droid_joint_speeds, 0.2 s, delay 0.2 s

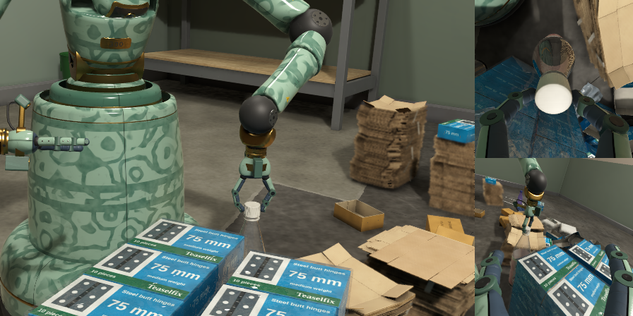R joints 20 29 -6 86 115 -80 -26, 399 -124 498, 11 99 -9, 93 -7 36, 83, tips 0 -49 96, 0 49 97. L joints 59 50 -87 99 49 -62 -48, 358 187 348, 0 0 -100, 30 95 0, 27, tips 0 19 97, 0 -19 97. Torso joints 45. Camera 1217 -256 730, -87 41 -29, 41 91 5

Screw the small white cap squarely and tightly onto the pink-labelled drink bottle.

[0.00, 0.00, 0.00, 0.00, 0.00, 0.00, 0.00, 0.00, 0.000, 0.000, 0.000, 0.000, 0.000, 0.000, 0.00, 0.00, 0.00, 0.00, 0.00, 0.00, 0.00, 0.90, 0.000, -0.056, -0.024, 0.000, 0.082, -0.036, 0.000]
